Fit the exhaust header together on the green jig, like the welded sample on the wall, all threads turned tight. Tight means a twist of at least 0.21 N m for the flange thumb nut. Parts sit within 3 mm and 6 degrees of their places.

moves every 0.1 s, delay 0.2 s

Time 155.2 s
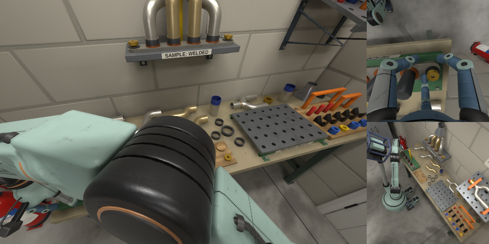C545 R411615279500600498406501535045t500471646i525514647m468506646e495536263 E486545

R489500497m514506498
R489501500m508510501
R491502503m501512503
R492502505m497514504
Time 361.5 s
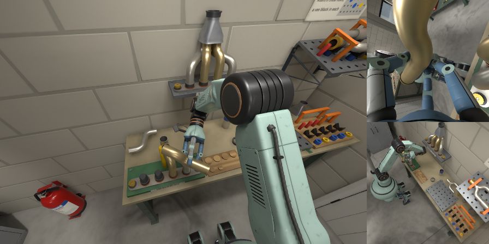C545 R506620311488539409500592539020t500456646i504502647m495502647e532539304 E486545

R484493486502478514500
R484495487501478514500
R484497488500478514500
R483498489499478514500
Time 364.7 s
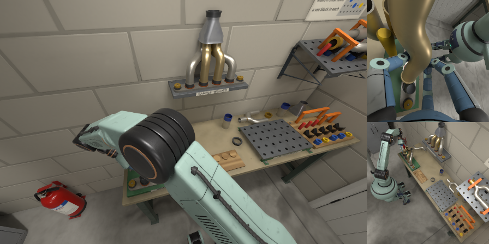C545 R469632314576564491489499401020t500456646i504501647m495502647e490550285 E486545

hold
hold
hold
hold
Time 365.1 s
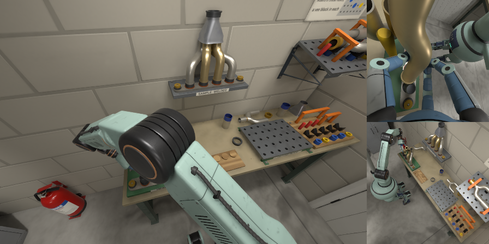C545 R469632314576564491489499401020t500456646i504501647m495502647e490550285 E486545

hold
R491498497
R481497495
R477498494
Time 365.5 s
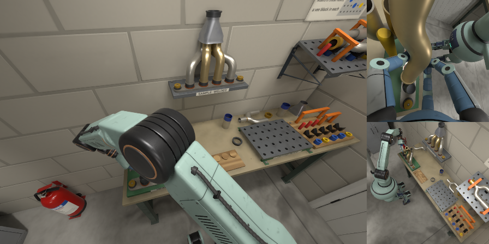C545 R469631314576564491488499401020t500456646i504501647m495502647e489551285 E486545

R480498495
R488499497
hold
R500499500
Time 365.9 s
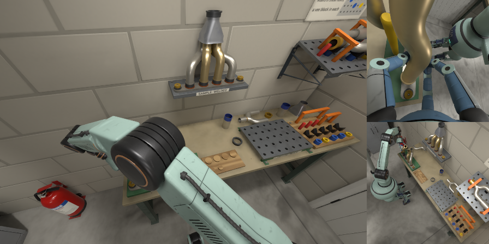C545 R460631312576564491489499401020t500456646i504501647m495502647e484556283 E486545

hold
hold
hold
R501499500 B500501500
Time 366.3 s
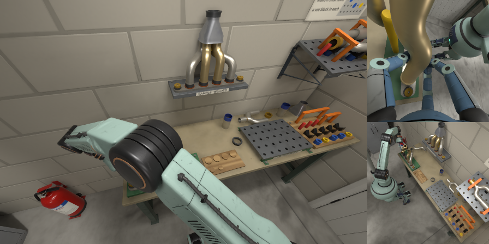C545 R460631311576564491489499401020t500456646i504501647m495502647e484556283 E486545

R502499500 B500502500
R502499500 B500503500
R503500501 B501503500
R504500501 B501504500
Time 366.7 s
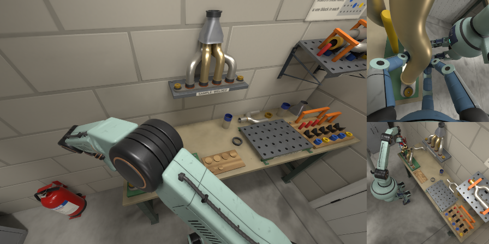C545 R460631311576564491488499401020t500456646i504501647m495502647e485555283 E486545

R505499501 B501505500
R505499500 B500505500
R506499500 B500506500
R507499501 B501507500
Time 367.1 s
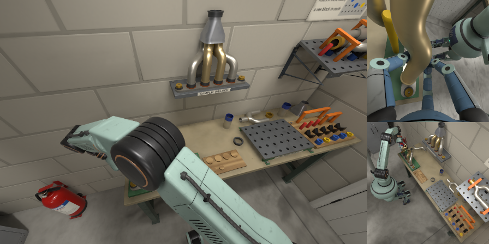C545 R462631312576564491488499401020t500456646i504501647m495502647e486554284 E486545

R507499501 B501508500
R508500501 B501508500
R509499501 B501509500
R510498501 B501509500
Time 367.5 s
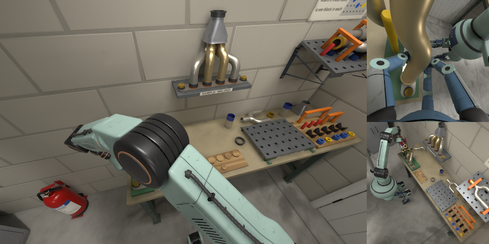C545 R466631312576564491489499401020t500456646i504501647m495502647e488551284 E486545

R510499502 B502510500
R510500501 B502511500
R511499502 B501511500
R511499501 B501512500
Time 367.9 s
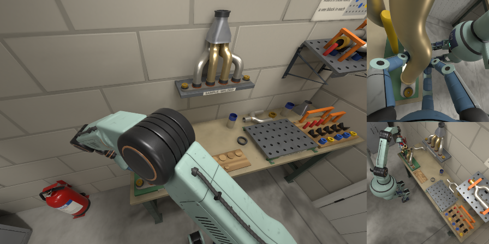C545 R470631313576564491489499401020t500456646i504501647m495502647e490549284 E486545

R512499501 B502512500
R512499502 B502513500
R513499502 B502513500
R514499501 B501514500
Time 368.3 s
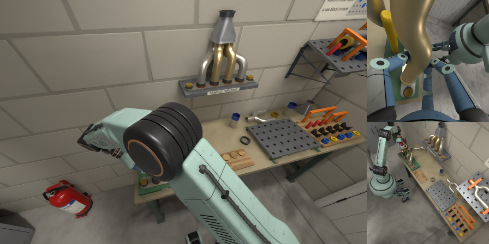C545 R475631314576564491489499401020t500456646i504501647m495502647e493545285 E486545

R514499502 B501514500
R514499502 B502515500
R515499502 B502515500
R515499502 B502515500
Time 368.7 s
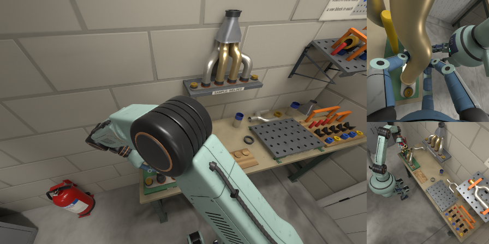C545 R481631314576564491489499401020t500456646i504501647m495502647e497542285 E486545

R516499502 B502516500
R516499502 B502516500
R516500502 B502516500
R516499502 B502517501
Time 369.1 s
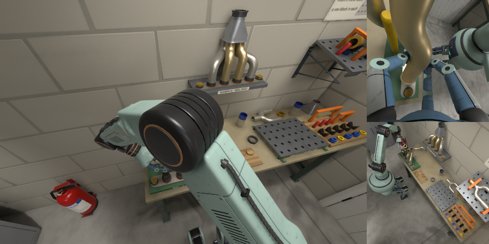C545 R488631315576564491489499401020t500456646i504501647m495502647e501539285 E486545

R517499502 B502517501
R516499502501500499500 B502517500
R516499502 B502517500
R517499502 B502517500
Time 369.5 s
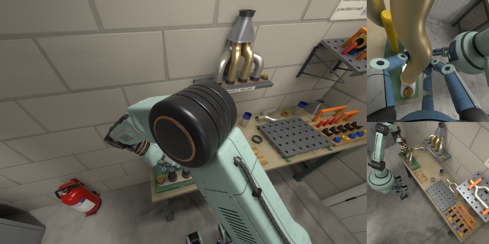C545 R496631316576564491489499401020t500456646i504501647m495502647e505536285 E486545

R517499502 B502517500
R517499503 B502517500
R517499503 B503517500
R517499502 B503517500
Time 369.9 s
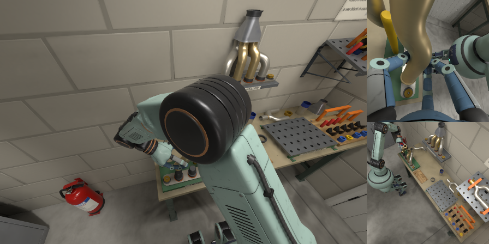C545 R503631317576564491489499401020t500456646i504501647m495502647e509533285 E486545

R517499502 B502517500
R517499502 B502517500
R517499501 B502517500
R516499502 B502517500
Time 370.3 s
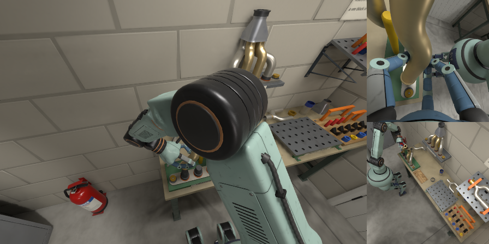C545 R511631318576564491489499401020t500456646i504501647m495502647e513531285 E486545

R516499502 B502517500
R517499502 B502517500
R516499502 B502516500
R515499502 B502516500
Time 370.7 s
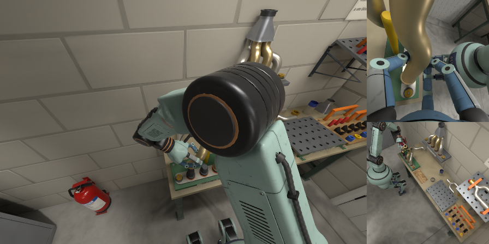C545 R518631319576564491489499401020t500456646i504501647m495502647e517529285 E486545

R515499503 B502515500
R515499502 B502515500
R515500501 B502515500
R514500502 B502515500
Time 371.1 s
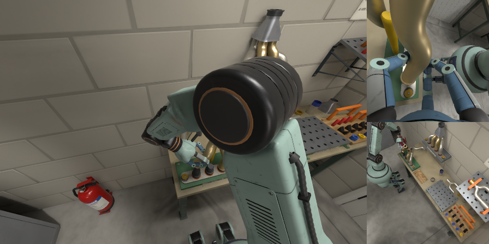C545 R525631320576564491489499401020t500456646i504501647m495502647e520527284 E486545

R514499502 B502514500
R513499502 B501513500
R513499501 B501513500
R512499501 B502512500
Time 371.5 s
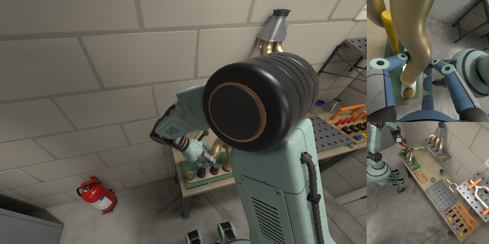C545 R532631321576564491489499401020t500456646i504501647m495502647e524526284 E486545

R512499502 B502512500
R511499502 B501512500
R511499501 B501511500
R510499501 B501510500
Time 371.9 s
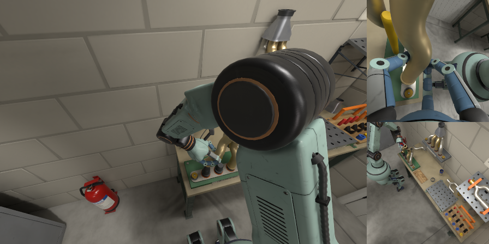C545 R537631321576564491489499401020t500456646i504501647m495502647e526525283 E486545

R509499502 B501510500
R509499501 B501509500
R508499500 B501509500
R508499501 B501508500
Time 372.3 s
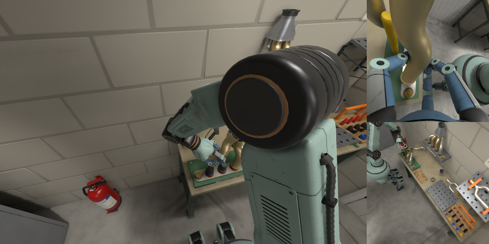C545 R542631322576564491489499401020t500456646i504501647m495502647e528524283 E486545

R507499501 B501507500
R506500501 B501506500
R506500501 B501506500
R505499501 B501505500
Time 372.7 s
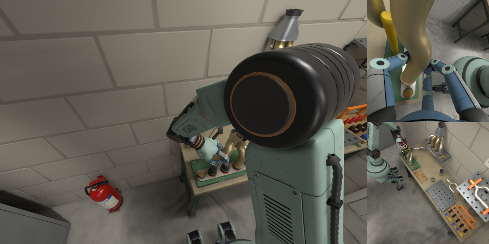C545 R545631322576564491488499401020t500456646i504501647m495502647e530524283 E486545

R504499501 B501504500
R504499500 B500504500
R503499500
B500502500
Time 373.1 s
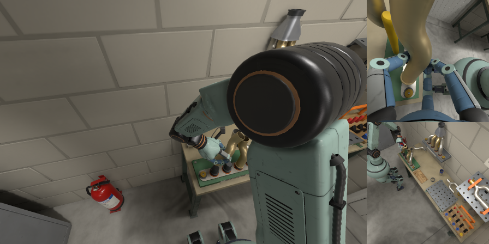C545 R547631323576564491489499401020t500456646i504501647m495502647e530523283 E486545

R501499500
hold
hold
R502498500500500497500
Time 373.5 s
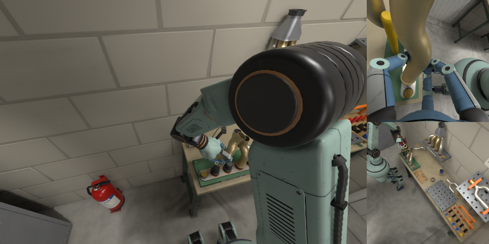C545 R548631323576564491489499401020t500456646i504501647m495502647e531523283 E486545

R504498501500499494500
R506497502500499489500
R510496502500498485500
R512497502499498482500
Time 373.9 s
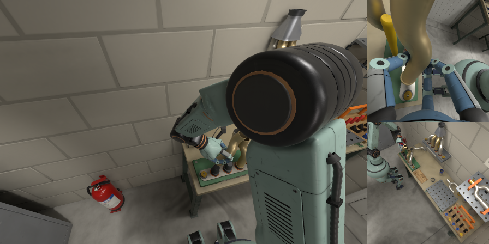C545 R549630323580559491489499401020t500456646i504501647m495502647e529525286 E486545

R513499503499498481500
R512503504499498483500
R511507503500498485500
R507510501500499491500
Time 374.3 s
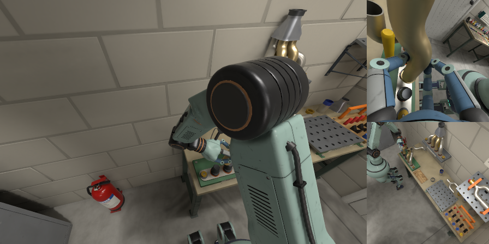C545 R555629325593536493492500400020t500456646i504501647m495502647e523533294 E486545

R502510500500500497500
R500506500
hold
hold
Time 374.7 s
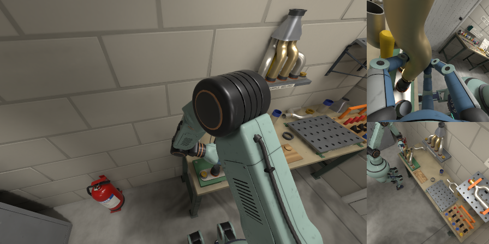C545 R558632325597525494493500400020t500456646i504501647m495502647e520539299 E486545

hold
hold
R500499500
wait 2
R500501500501500502500
R500503500501501505500
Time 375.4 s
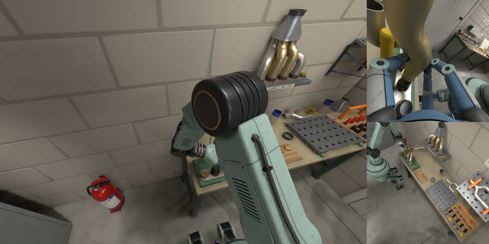C545 R558633325596526494493500400020t500456646i504501647m495502647e520538299 E486545

R500506500500501507500
R500508500500501507500
R500509500501501504500
R500510500
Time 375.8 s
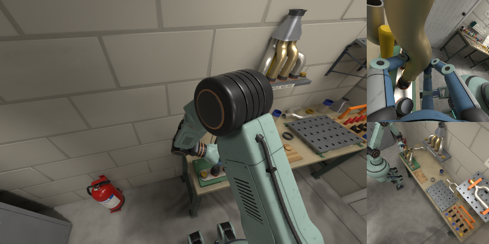C545 R558635325594533493492500400020t500456646i504501647m495502647e522537298 E486545

R500513500501501500500
R500516500500502500500
R499516501500503500500
R499513500501503500500
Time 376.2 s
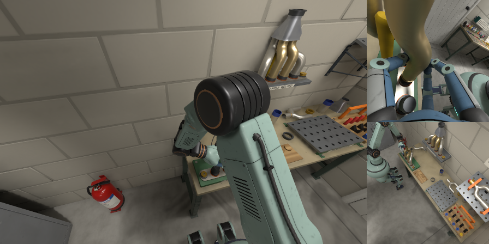C545 R558640325593535491490500400020t500456646i504501647m495502647e520541301 E486545

R500508500501502500500
R500504500500502501500
R500502500
R499500500501500500500
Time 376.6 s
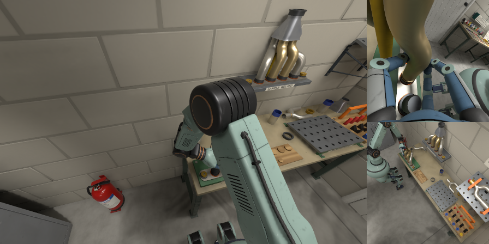C545 R558646325593535487487500401020t500456646i504501647m495502647e520544304 E486545

hold
hold
hold
R501500500500500500500t500509498i475487479m526486479
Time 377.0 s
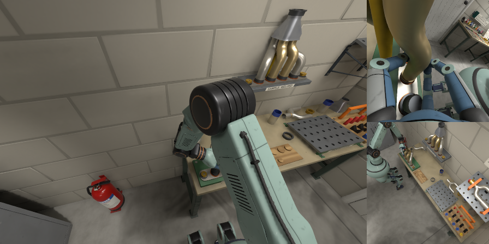C545 R557646325593535487486500401020t500456646i504501647m495502647e519544304 E486545

Rt500476499i503503499m498502499
R500500500t500470497
Rt500470496
Rt500496500i500502500
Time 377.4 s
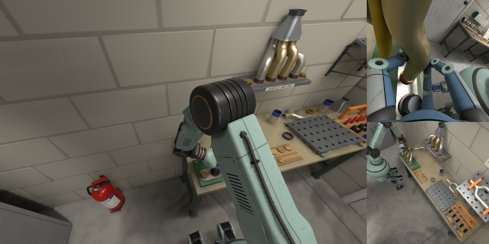C545 R558646325593535487486500401030t500444646i506501647m494502647e519544305 E486545

Rt500513503
Rt500526503
Rt500513502
Rt500502500
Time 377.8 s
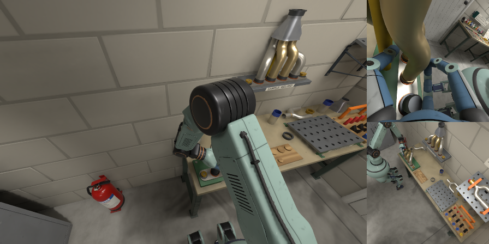C545 R557646325593535487486500401037t500437646i508504647m493504647e519544304 E486545

Rt500494500
hold
hold
R494498498
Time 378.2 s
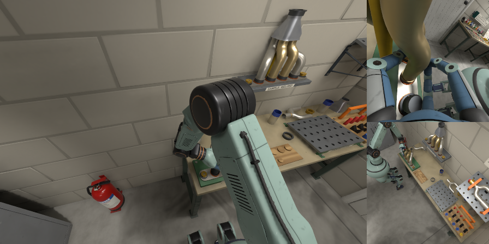C545 R557646325593535487486500401033t500444647i508504647m493504647e519544304 E486545

R488496496
R480492499
R475490502
R483494502
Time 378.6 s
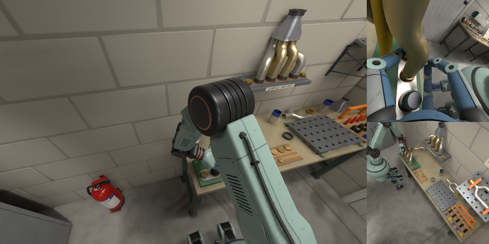C545 R554645324593535487486500401034t500443647i508504647m493504647e517544303 E486545

R494498501
hold
hold
hold
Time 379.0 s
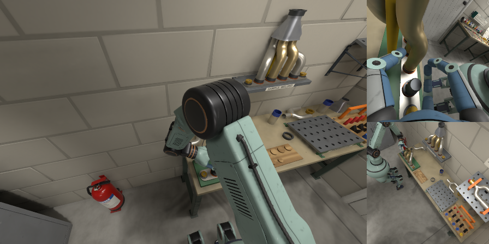C545 R548642325593535487486500401034t500443647i508504647m493504647e516543302 E486545

hold
hold
R497500503501502502500
R494501507503504504500
R490501512506507507500
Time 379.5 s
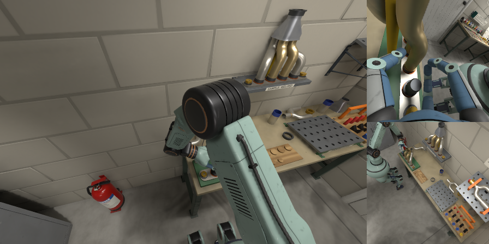C545 R547642325592536486485501401034t500443647i508504647m493504647e516543302 E486545

R486501516509511510500
R485501519510513512500
R485502520510513513500
R486503521510513513500
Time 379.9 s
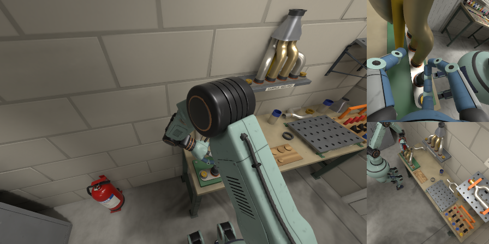C545 R542643332583551478470509405034t500443647i508504647m493504647e519542302 E486545

R487503521510514512500
R489504522511514512500
R492505523511513512500
R494505523511513513500
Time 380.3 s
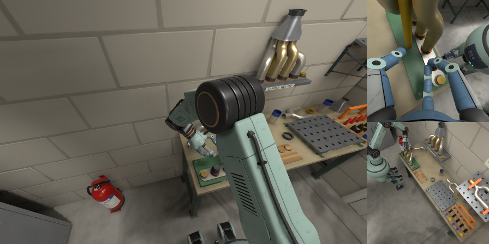C545 R535645341567569472448515416034t500443647i508504647m493504647e523542304 E486545

R494505524511513513500
R495506525511513512500
R496506524511513512500
R496506523510513513500
